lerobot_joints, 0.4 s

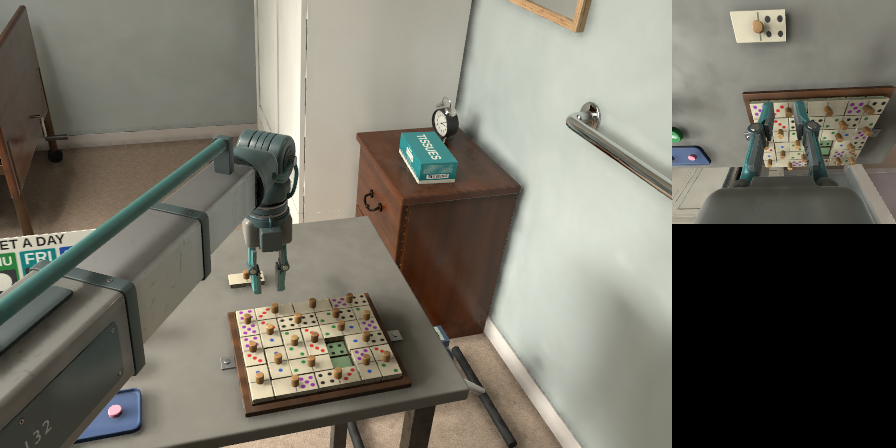R joints 61 87 124 124 0 -87 -32, 389 -619 868, 0 0 -100, -49 -87 0, 26. Torso joints 645. Base. Camera -230 -140 1485, 59 -60 -54, -69 -72 4
{"j1.pos": 61.2, "j2.pos": 86.8, "j3.pos": 123.7, "j4.pos": 124.5, "j5.pos": -0.1, "j6.pos": -87.0, "j7.pos": -32.2, "grip.pos": 27, "t1.pos": 645.0, "forward.pos": 0.0, "left.pos": 0.0, "turn_left.pos": 0.0}

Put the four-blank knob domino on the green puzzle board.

{"j1.pos": 56.5, "j2.pos": 86.0, "j3.pos": 153.8, "j4.pos": 154.5, "j5.pos": 0.0, "j6.pos": -86.3, "j7.pos": -26.8, "grip.pos": 27, "t1.pos": 645.0, "forward.pos": 0.1, "left.pos": 0.1, "turn_left.pos": 0.0}
